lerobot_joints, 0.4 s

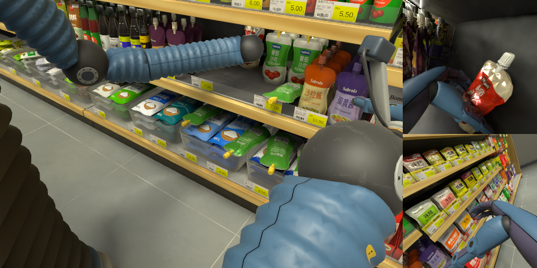R joints 30 24 -35 106 3 -32 110, 797 -17 657, 45 86 -26, 89 -46 0, 116, tips 15 -27 139, 23 111 142, 6 111 142, -11 111 137. L joints 32 19 7 66 125 74 -24, 790 754 477, 60 65 -45, 72 -69 -4, 83, tips 12 23 140, 23 -75 142, 6 -75 142, -10 -83 138. Torso joints 209. Camera 468 -317 866, 10 81 -58, 99 -13 -2
{"right_j1.pos": 30.1, "right_j2.pos": 24.5, "right_j3.pos": -35.2, "right_j4.pos": 105.7, "right_j5.pos": 2.7, "right_j6.pos": -32.0, "right_j7.pos": 110.1, "right_grip.pos": 100, "right_thumb_x.pos": 15.0, "right_thumb_y.pos": -27.0, "right_thumb_z.pos": 138.7, "right_index_x.pos": 23.0, "right_index_y.pos": 110.7, "right_index_z.pos": 142.2, "right_middle_x.pos": 6.1, "right_middle_y.pos": 110.9, "right_middle_z.pos": 142.1, "right_ring_x.pos": -10.5, "right_ring_y.pos": 111.5, "right_ring_z.pos": 137.5, "left_j1.pos": 31.9, "left_j2.pos": 18.8, "left_j3.pos": 6.8, "left_j4.pos": 65.6, "left_j5.pos": 125.3, "left_j6.pos": 74.4, "left_j7.pos": -24.5, "left_grip.pos": 72, "left_thumb_x.pos": 12.3, "left_thumb_y.pos": 23.2, "left_thumb_z.pos": 140.0, "left_index_x.pos": 23.2, "left_index_y.pos": -75.0, "left_index_z.pos": 141.9, "left_middle_x.pos": 5.8, "left_middle_y.pos": -75.2, "left_middle_z.pos": 142.1, "left_ring_x.pos": -10.1, "left_ring_y.pos": -83.0, "left_ring_z.pos": 137.9, "t1.pos": 209.2}

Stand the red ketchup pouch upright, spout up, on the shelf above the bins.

{"right_j1.pos": 30.1, "right_j2.pos": 24.5, "right_j3.pos": -35.2, "right_j4.pos": 105.7, "right_j5.pos": 2.7, "right_j6.pos": -32.0, "right_j7.pos": 110.1, "right_grip.pos": 100, "right_thumb_x.pos": 15.0, "right_thumb_y.pos": -27.0, "right_thumb_z.pos": 138.7, "right_index_x.pos": 23.1, "right_index_y.pos": 110.7, "right_index_z.pos": 142.2, "right_middle_x.pos": 6.1, "right_middle_y.pos": 110.9, "right_middle_z.pos": 142.1, "right_ring_x.pos": -10.6, "right_ring_y.pos": 111.5, "right_ring_z.pos": 137.5, "left_j1.pos": 32.7, "left_j2.pos": 19.0, "left_j3.pos": 7.8, "left_j4.pos": 65.7, "left_j5.pos": 128.3, "left_j6.pos": 74.5, "left_j7.pos": -29.8, "left_grip.pos": 71, "left_thumb_x.pos": 12.3, "left_thumb_y.pos": 23.5, "left_thumb_z.pos": 140.1, "left_index_x.pos": 23.4, "left_index_y.pos": -74.8, "left_index_z.pos": 141.9, "left_middle_x.pos": 5.7, "left_middle_y.pos": -74.4, "left_middle_z.pos": 141.9, "left_ring_x.pos": -10.1, "left_ring_y.pos": -82.6, "left_ring_z.pos": 137.9, "t1.pos": 209.2}
